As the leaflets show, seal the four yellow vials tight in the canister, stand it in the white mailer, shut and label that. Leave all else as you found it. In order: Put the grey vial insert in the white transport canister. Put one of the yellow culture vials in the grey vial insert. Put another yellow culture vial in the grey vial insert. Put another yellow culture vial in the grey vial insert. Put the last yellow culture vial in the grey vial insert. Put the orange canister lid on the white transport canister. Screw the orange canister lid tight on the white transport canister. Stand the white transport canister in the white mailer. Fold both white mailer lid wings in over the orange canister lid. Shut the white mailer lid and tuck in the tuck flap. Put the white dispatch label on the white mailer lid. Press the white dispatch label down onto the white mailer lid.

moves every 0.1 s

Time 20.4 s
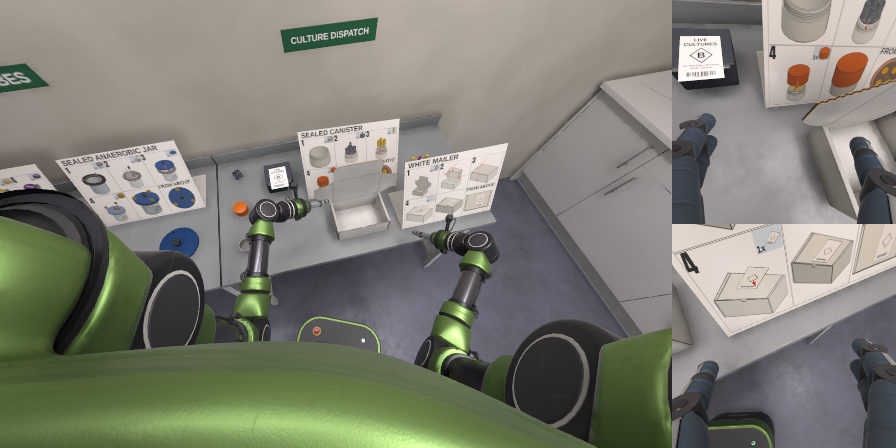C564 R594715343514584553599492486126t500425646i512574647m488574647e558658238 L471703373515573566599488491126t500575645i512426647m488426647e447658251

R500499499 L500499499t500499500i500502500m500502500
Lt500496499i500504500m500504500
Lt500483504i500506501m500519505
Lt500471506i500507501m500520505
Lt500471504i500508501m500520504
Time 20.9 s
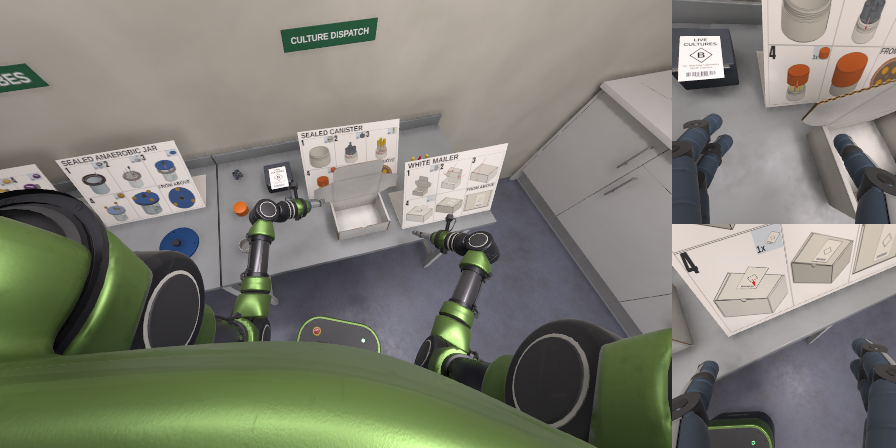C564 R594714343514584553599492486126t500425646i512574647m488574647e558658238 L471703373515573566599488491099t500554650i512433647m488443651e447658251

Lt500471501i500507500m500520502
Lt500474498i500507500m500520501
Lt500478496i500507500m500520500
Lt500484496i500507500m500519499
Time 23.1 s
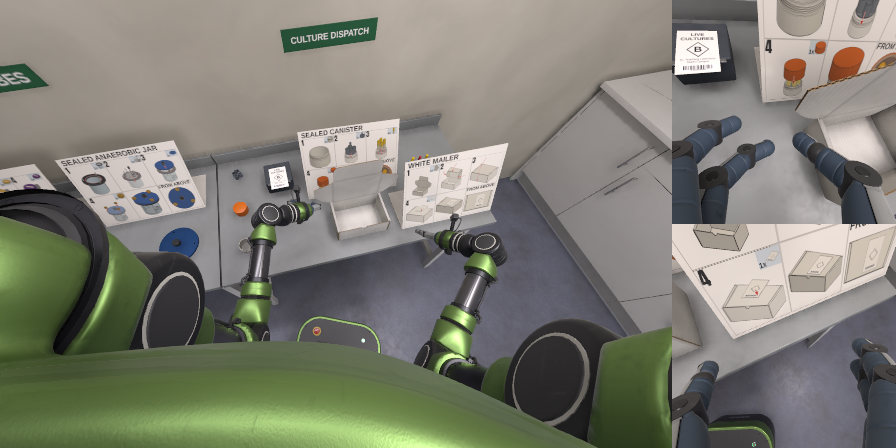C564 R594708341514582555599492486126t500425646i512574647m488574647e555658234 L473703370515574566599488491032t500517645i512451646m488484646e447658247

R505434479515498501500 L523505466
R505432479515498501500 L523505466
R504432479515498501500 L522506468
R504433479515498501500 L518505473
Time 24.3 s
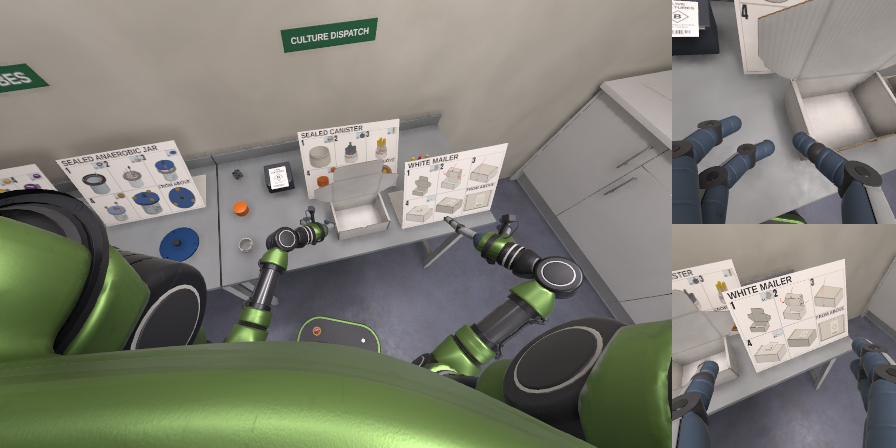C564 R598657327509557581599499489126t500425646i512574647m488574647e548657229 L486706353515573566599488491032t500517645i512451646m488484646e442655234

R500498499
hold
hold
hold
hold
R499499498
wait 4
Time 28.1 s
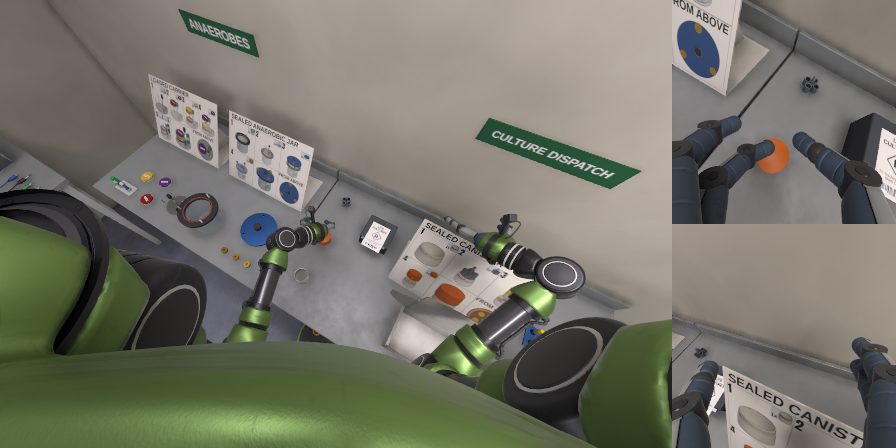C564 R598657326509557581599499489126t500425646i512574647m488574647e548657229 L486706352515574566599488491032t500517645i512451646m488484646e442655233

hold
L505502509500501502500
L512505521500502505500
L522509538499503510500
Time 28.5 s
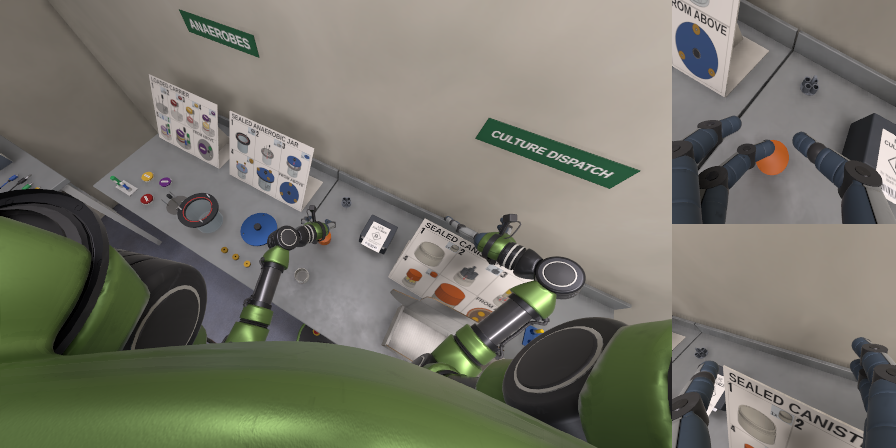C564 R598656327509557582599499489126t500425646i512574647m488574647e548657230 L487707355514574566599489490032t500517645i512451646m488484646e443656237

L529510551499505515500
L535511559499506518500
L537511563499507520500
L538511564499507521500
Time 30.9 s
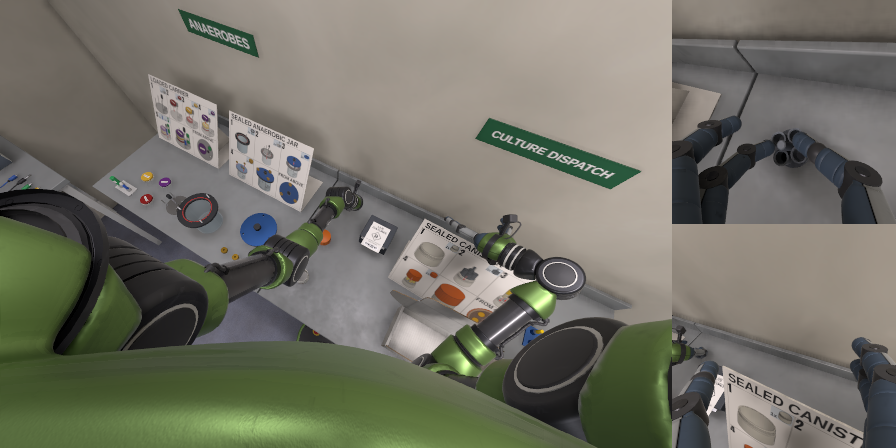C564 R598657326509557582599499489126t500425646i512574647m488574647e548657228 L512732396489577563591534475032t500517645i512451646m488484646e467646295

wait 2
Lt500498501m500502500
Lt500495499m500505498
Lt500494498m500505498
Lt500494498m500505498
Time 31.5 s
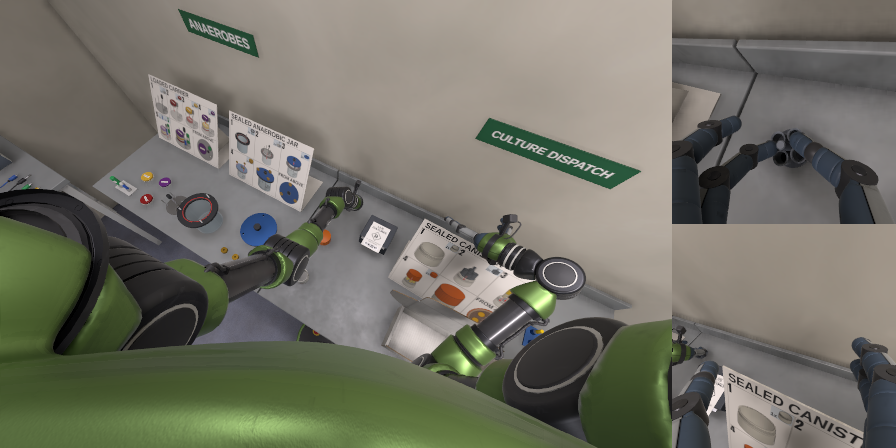C564 R598657326509557582599499489126t500425646i512574647m488574647e548657228 L512733396489577563591534474027t500513645i512451646m488488645e467646296

Lt500495499m500505498
Lt500495499m500505498
Lt500495499m500505498
Lt500495498
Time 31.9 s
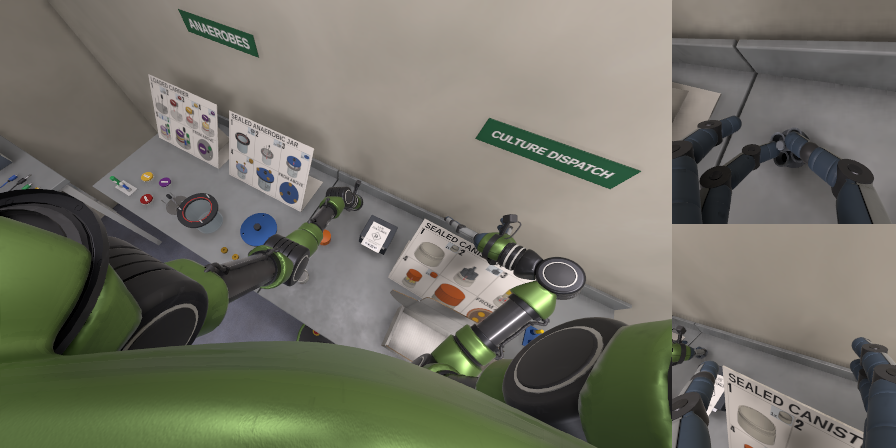C564 R598657326509557582599499489126t500425646i512574647m488574647e548657229 L512733396489577563591534475022t500509644i512451646m488490644e467646296

Lm500505498
Lt500496499
Lt500497499
hold
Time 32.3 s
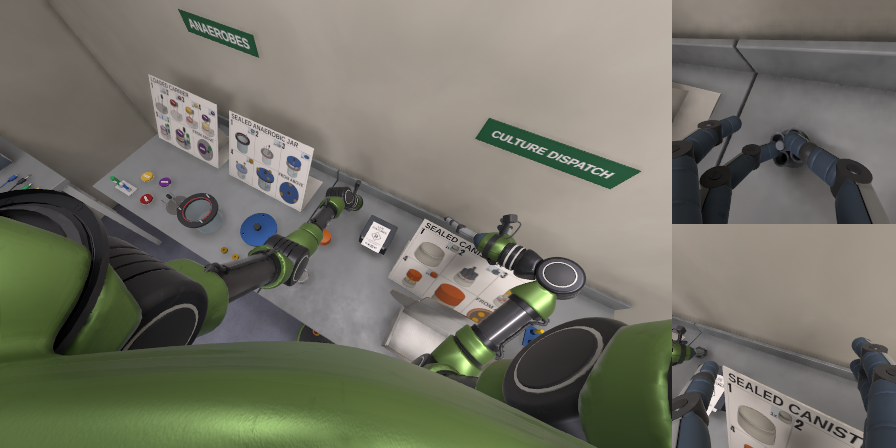C564 R598657326509557582599499489126t500425646i512574647m488574647e548657229 L512733396489577563591534475021t500509644i512451646m488490644e467646296

hold
L499490499
L499481499
L499470499
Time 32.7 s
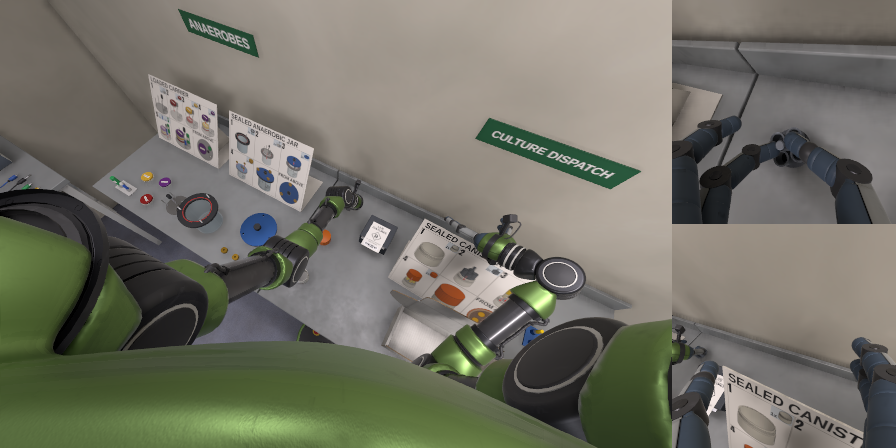C564 R598657326509557582599499489126t500425646i512574647m488574647e548657228 L512731396489577563591534474021t500509644i512451646m488490644e467647295

L499465499
L499467499
L499472499
L499483499
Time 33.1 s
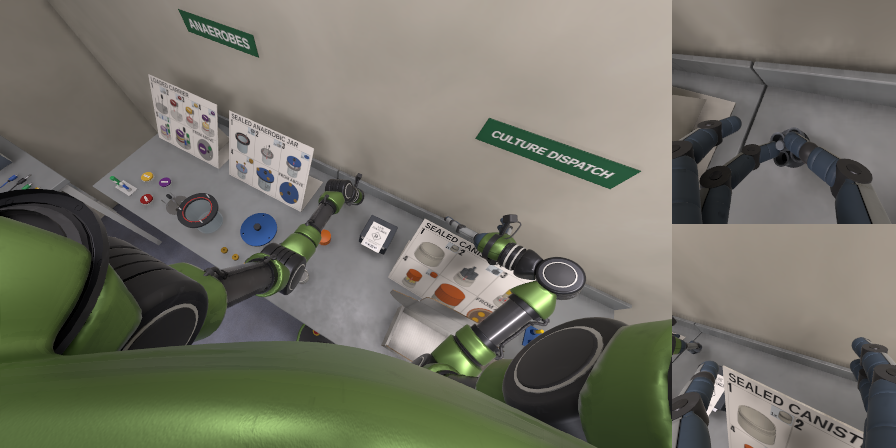C564 R598657326509557582599499489126t500425646i512574647m488574647e548657229 L512721396489577563591534474021t500509644i512451646m488490644e465649291

hold
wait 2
L499498499
hold
hold
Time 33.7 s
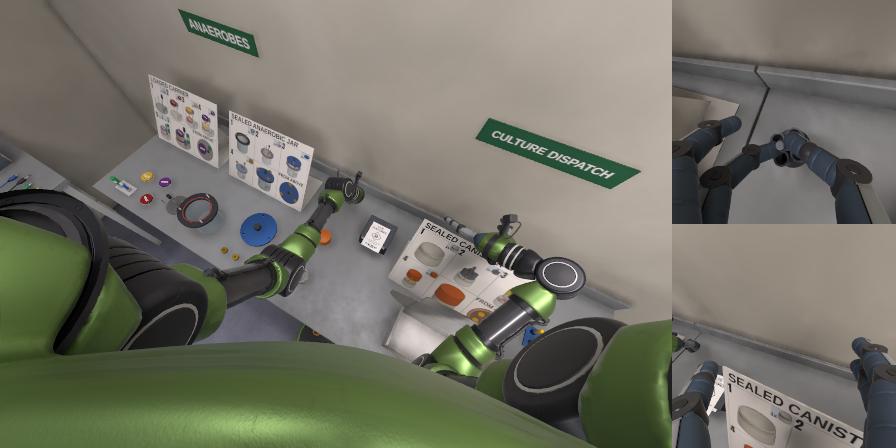C564 R598657326509557582599499489126t500425646i512574647m488574647e548657228 L512719396489577563591534474021t500509644i512451646m488490644e464649290

L494499488
L487498476
L478497458
L471495445
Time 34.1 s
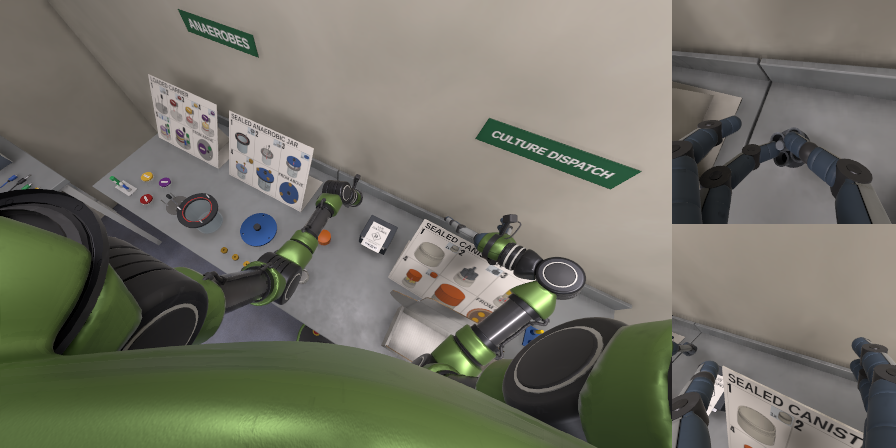C564 R598657326509557582599499489126t500425646i512574647m488574647e547657228 L509719391489577563591534474021t500509644i512451646m488490644e461652284

L466494436
L464493432
L463493432
L463492432
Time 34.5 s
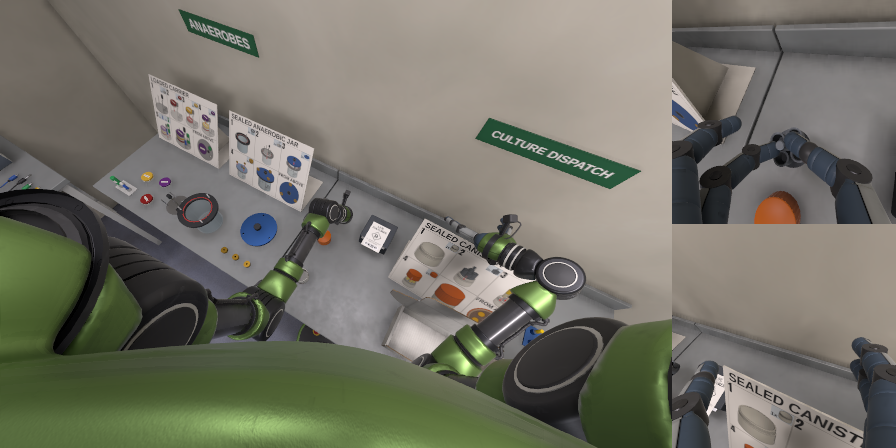C564 R598656326509557582599499489126t500425646i512574647m488574647e548657229 L499717372490577563591534474021t500509644i512451646m488490644e451657264

L463493432
L464492431
L464492431500499501500
L464492431
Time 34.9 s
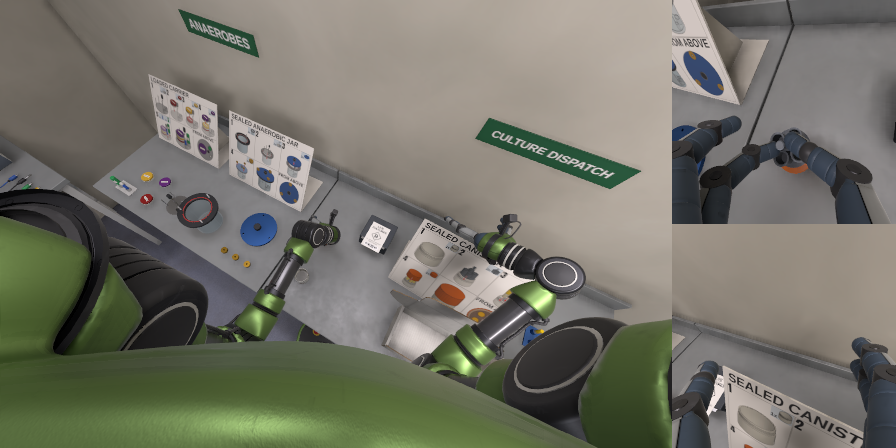C564 R598657326509557582599499489126t500425646i512574647m488574647e548657229 L488715351489577563591534474021t500509644i512451646m488490644e441657242

L463492431
L463493432
L465497435
L469503441
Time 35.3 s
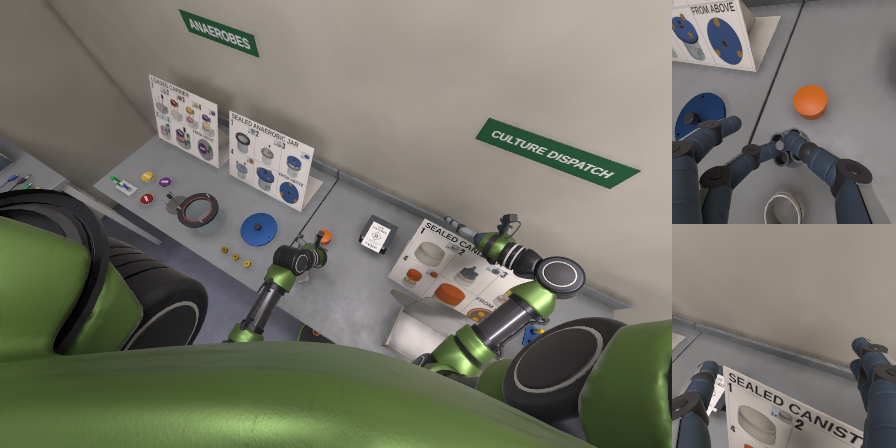C564 R598657327509557582599499489126t500425646i512574647m488574647e548657229 L477713330488577563591534475021t500509644i512451646m488490644e432650222

L477511455
L485516470
L492514484
L496509493
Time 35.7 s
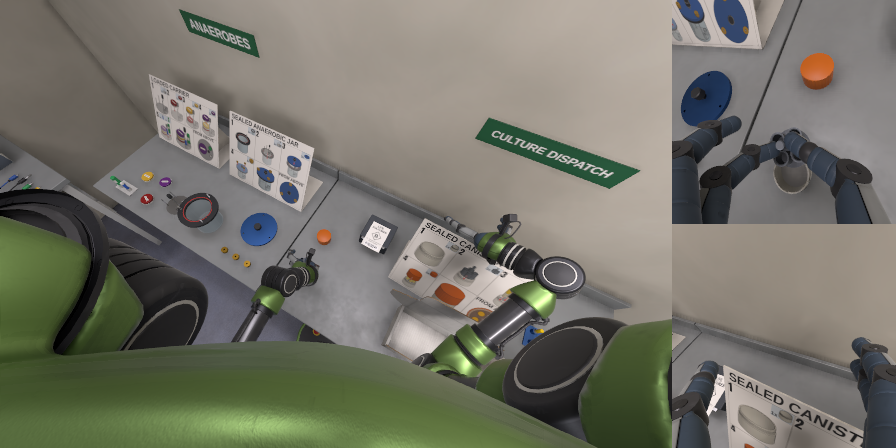C564 R598656327509557582599499489126t500425646i512574647m488574647e548657230 L471716319488577563591534475021t500509644i512451646m488490644e428645212

hold
hold
hold
hold
L497504494
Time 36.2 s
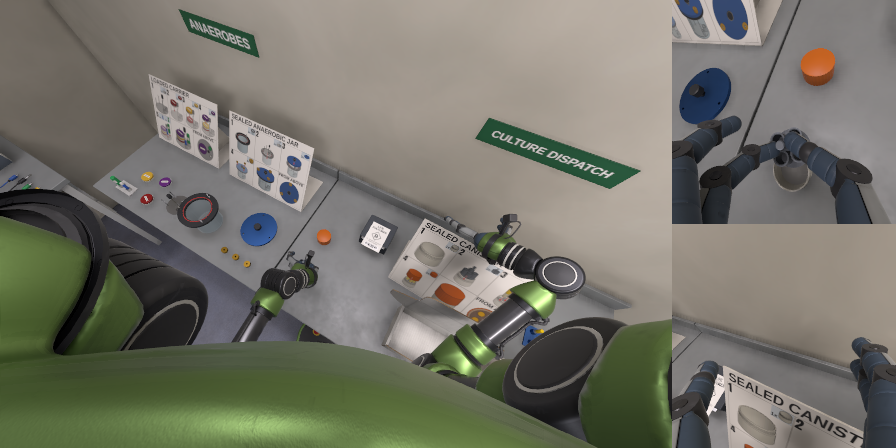C564 R598656327509557582599499489126t500425646i512574647m488574647e548657229 L470717318488577563591534475021t500509644i512451646m488490644e428645212

L494507488500500501500
L491511482
L490512481500500502500
L491513483
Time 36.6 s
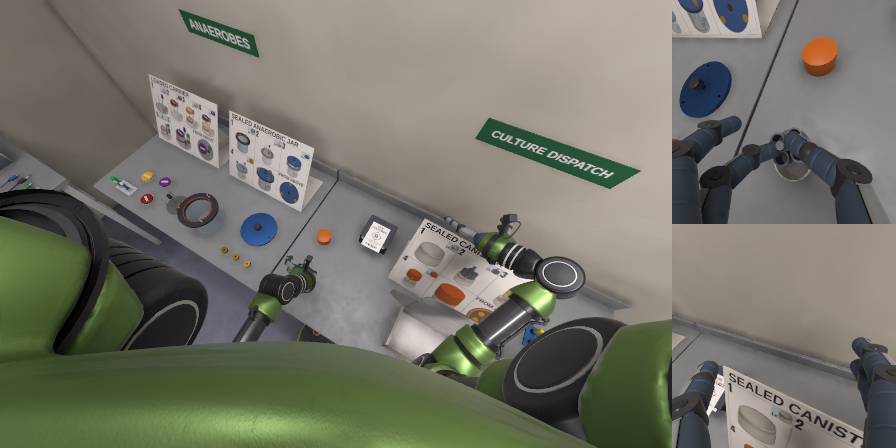C564 R598657327509557582599499489126t500425646i512574647m488574647e548657229 L468720314488577563590535475021t500509644i512451646m488490644e426643209

L494513489
L497513494
L499513497
L500515499
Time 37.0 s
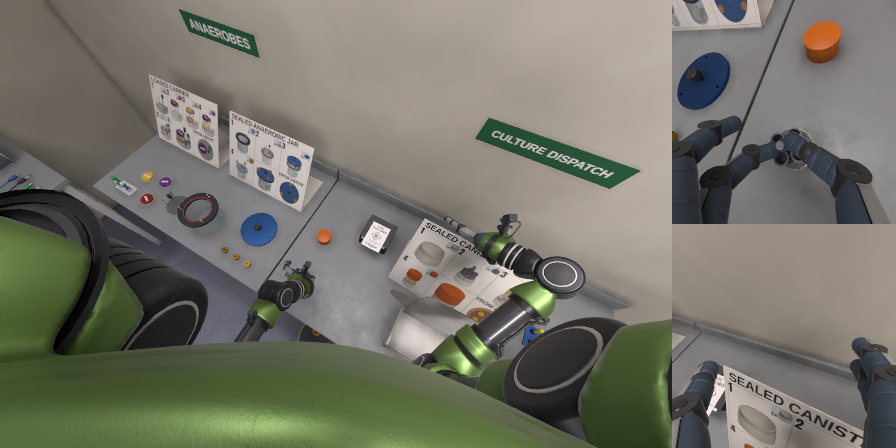C564 R598656327509557582599499489126t500425646i512574647m488574647e548657229 L467724312487576563590536475021t500509644i512451646m488490644e426642208

L500518499
L500520499
L499519499
L500514500
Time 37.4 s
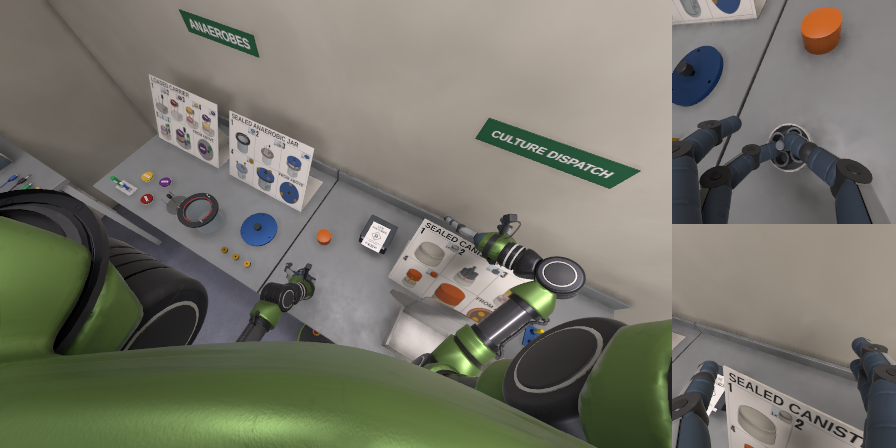C564 R598656327509557582599499489126t500425646i512574647m488574647e548657229 L467730311487576563590536475021t500509644i512451646m488490644e426643210

hold
L500503500
hold
hold
hold
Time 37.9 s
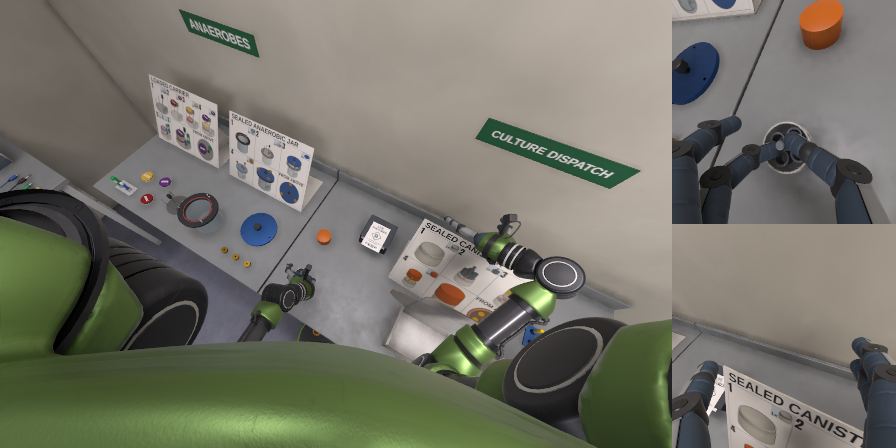C564 R598656327509557582599499489126t500425646i512574647m488574647e548657229 L467732312487576563590536475021t500509644i512451646m488490644e427644211

hold
hold
L500500500
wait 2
Lt500502499m500498499
hold
Lt500502499m500498499
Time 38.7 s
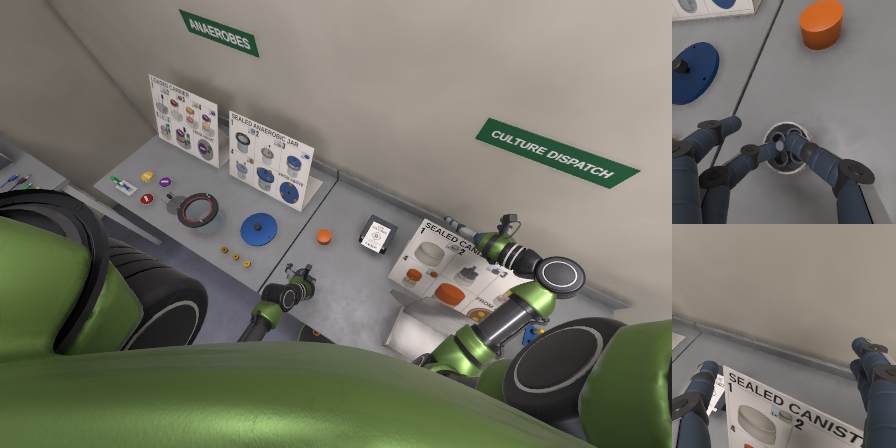C564 R598656327509557582599499489126t500425646i512574647m488574647e548657229 L467732312487576563590536475023t500510643i512451646m488488644e427644211

Lt500502499m500498499
Lt500504500m500497500
Lt500505501m500496501
Lt500504502m500499501
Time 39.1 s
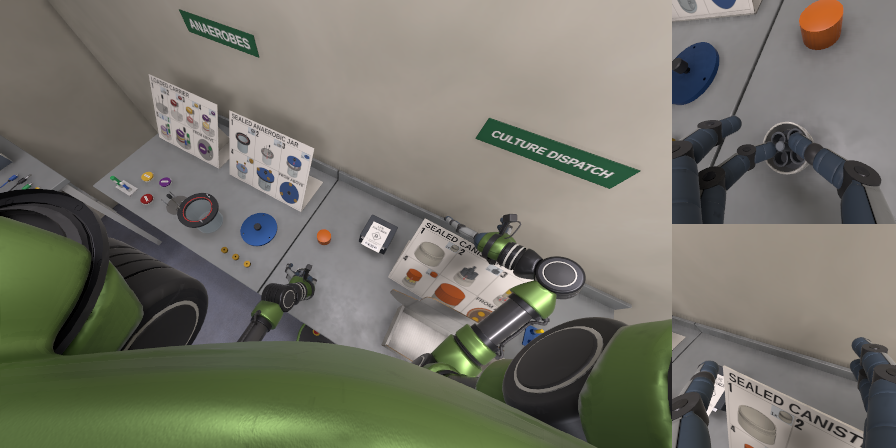C564 R598656327509557582599499489126t500425646i512574647m488574647e548657229 L467732312487576563590536475028t500514643i512451646m488485643e427644211

Lm500501501
Lt500502502
Lm500501501
Lm500500501
Lt500501500m500499501
Lm500499501
Lt500502500m500499501
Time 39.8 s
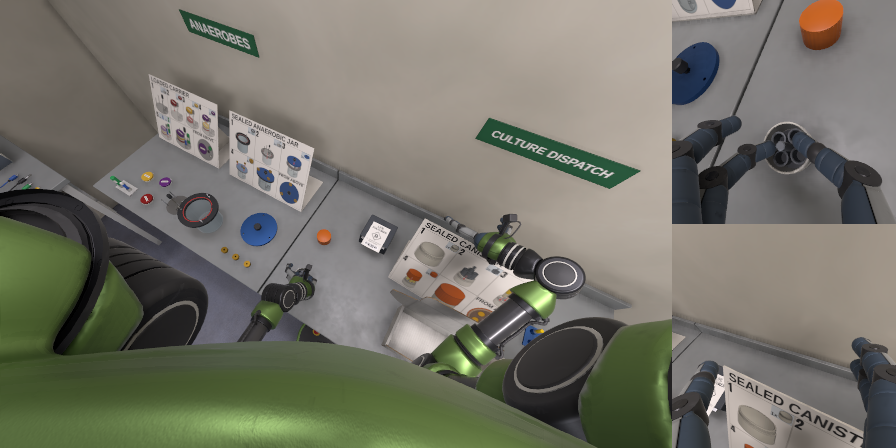C564 R598656327509557582599499489126t500425646i512574647m488574647e548657229 L467732312487576563590536475032t500517645i512451646m488485646e427644211

Rt500502499i500499499m500499499 Lm500499501
Rt500507501i500495501m500492502 Lt500502500m500499501
Rt500527506i500494501m500480505
Rt500529506i500492502m500480505
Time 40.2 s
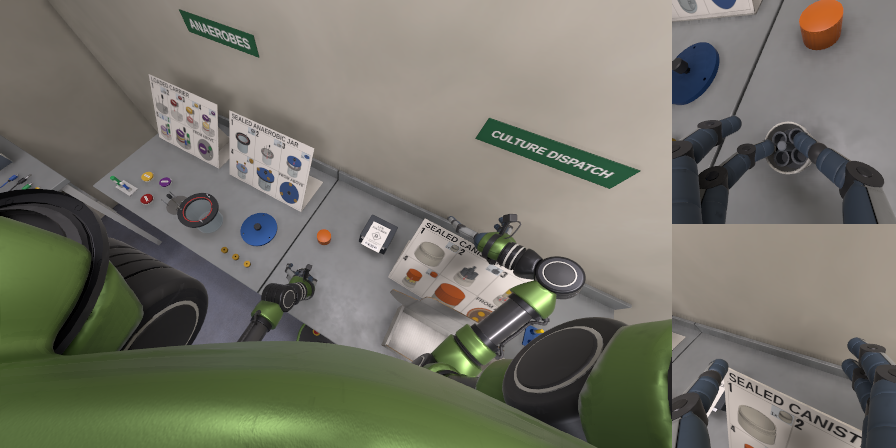C564 R598656327509557582599499489108t500441649i512569647m488562650e548657229 L467732312487576563590536475034t500518645i512451646m488484647e427644211

Rt500529504i500493501m500480504 Lt500500501
Rt500527500i500494501m500480502 Lt500499501
Rt500522498i500495500m500480501 Lt500498501
Rt500516496i500495499m500480499 Lt500498501
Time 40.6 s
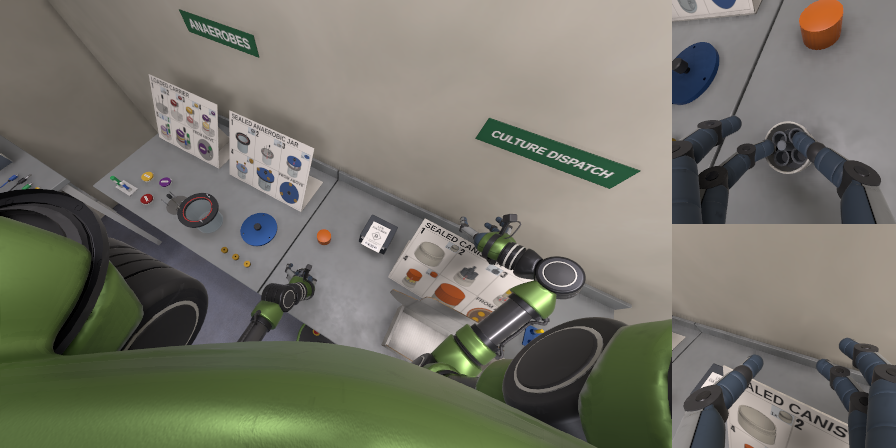C564 R598656327509557582599499489060t500473650i512561648m488538653e548657229 L467732312487577563590536475032t500517646i512451646m488484647e427644211

Rt500512495i500495499m500483498 Lt500499500
Rt500508496i500494499m500487497 Lt500500499
Ri500493499m500490497 Lt500501499
Ri500493499m500492497
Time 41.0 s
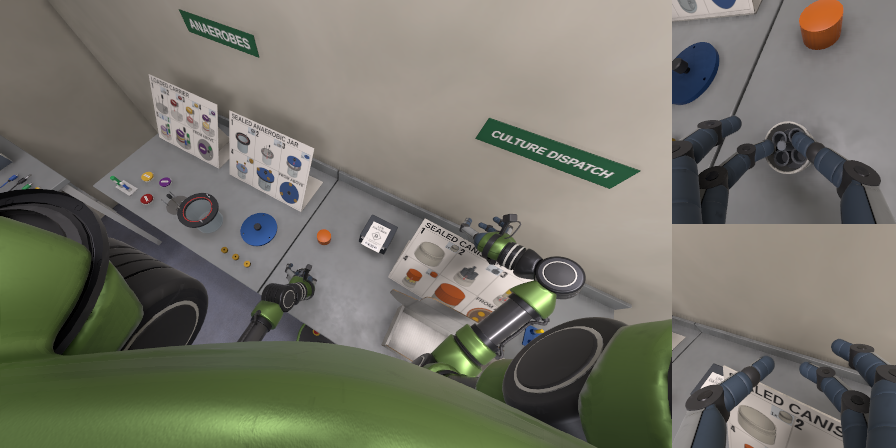C564 R598656327509557582599499489040t500482646i512554647m488523650e548657229 L467732312487577563590536475032t500516646i512451646m488484647e427644211

Rm500494497
Rm500496498
hold
R501501499i500499500 L500498500
R507505493499501501500 L500488500
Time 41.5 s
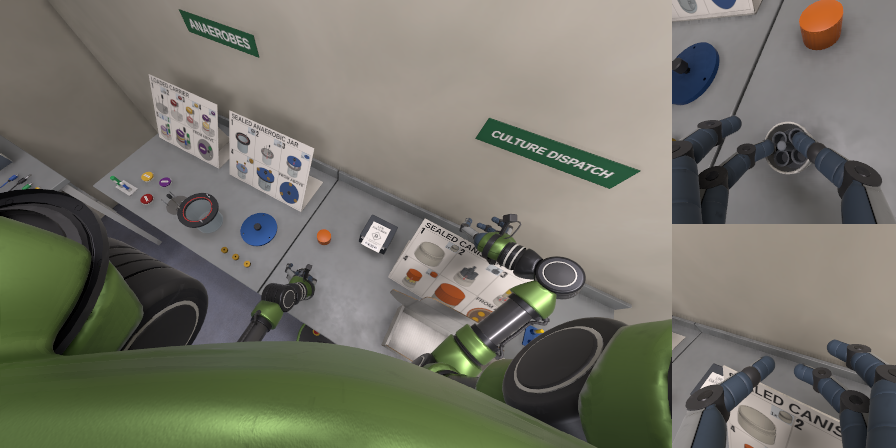C564 R598657327509557582599499489034t500482646i512550646m488517647e548657229 L467732312487576563590536475033t500517645i512451646m488484647e427644211

R516511486499503501500 L500475501
R530516476498508502500 L501459506500499501500
R541518468498512504500 L502447514500497501500
R550515462497517505500 L503438523500496501500
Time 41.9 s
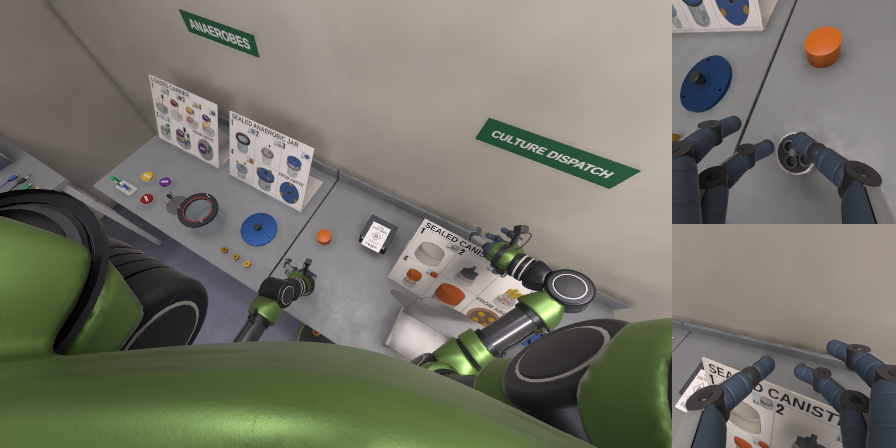C564 R607661320514559580598502481034t500482646i512550646m488517647e547657230 L468720314486577563590536476033t500517645i512451646m488484647e426643209

R555511460497521506500 L503434530500495502500
R557506459496523507500 L503433534499495502500
R558503459495524507500 L502434537499495502500
R559500459495523507500 L501434539499495502500
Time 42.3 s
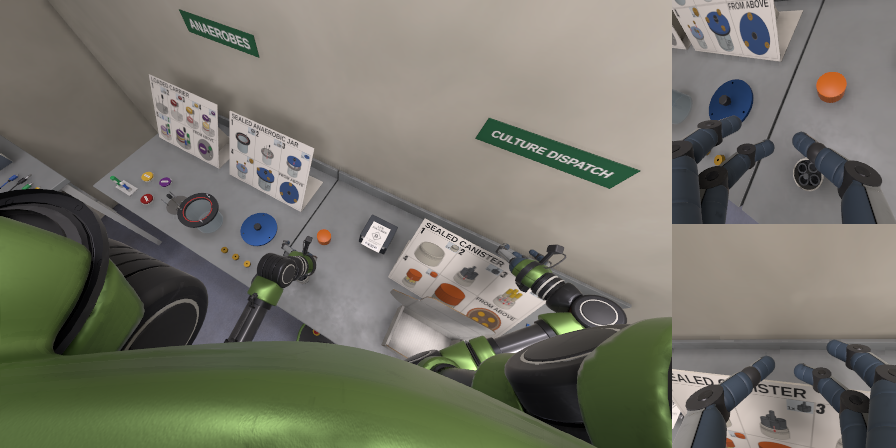C564 R625663307527563572591508459034t500482646i512550646m488517647e548658232 L468700324481577561591538480033t500517645i512451646m488484647e429646213

R559500459494522508500 L500435540499494502500
R559500458493521508500 L497435541499494501500
R559502457493521509500 L494437541499494500500
R558504457492521509500 L487439542499495497500
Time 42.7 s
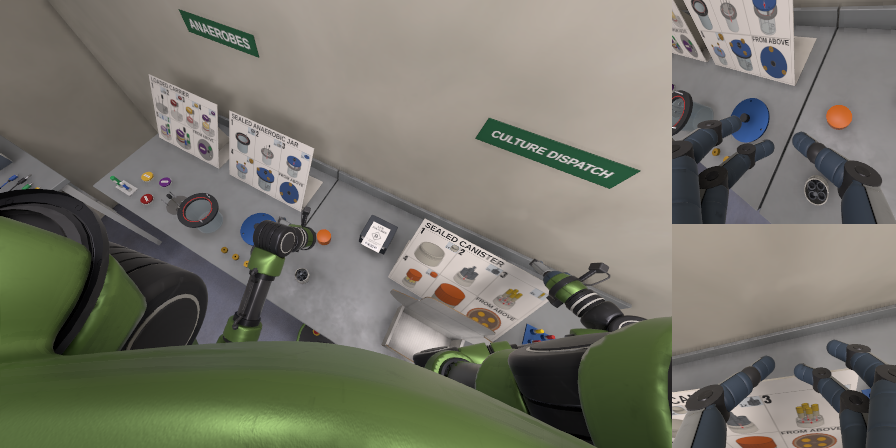C564 R643664294536571561579512440034t500482646i512550646m488517647e556658235 L468680337477577559591538485033t500517645i512451646m488484647e436652226

R557507456492521509500 L478444543500495495500
R555512456491520510500 L464453540502495491500
R553518455490519510500 L450463537504495489500
R549526457488518512500 L439469530506494488500
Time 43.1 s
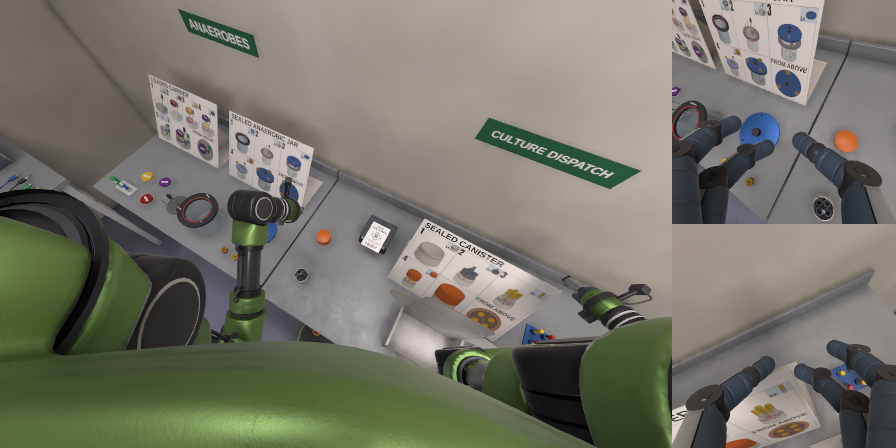C564 R660669280539580546563513424034t500482646i512550646m488517647e567657236 L457666349482578559595529490033t500517645i512451646m488484647e445657240

R544535458487516513500 L434471525508494490500
R536545463485513514500 L434468521509493493500
R530554467484509515500 L434467518510492496500
R522561474484505516500 L433473514511491498500
